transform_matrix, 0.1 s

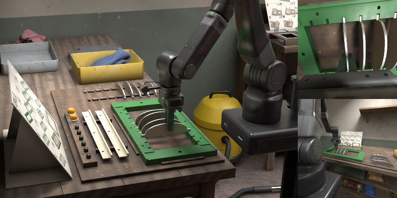R 460 85 920, 0 0 -100, 1 -100 0, 5. Base. Camera 968 1551 1625, -26 -89 -36, -96 28 0
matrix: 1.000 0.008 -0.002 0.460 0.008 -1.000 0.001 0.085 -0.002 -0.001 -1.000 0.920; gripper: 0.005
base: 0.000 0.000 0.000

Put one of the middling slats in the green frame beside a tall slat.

matrix: 1.000 0.008 0.000 0.460 0.008 -1.000 0.001 0.086 0.000 -0.001 -1.000 0.914; gripper: 0.000
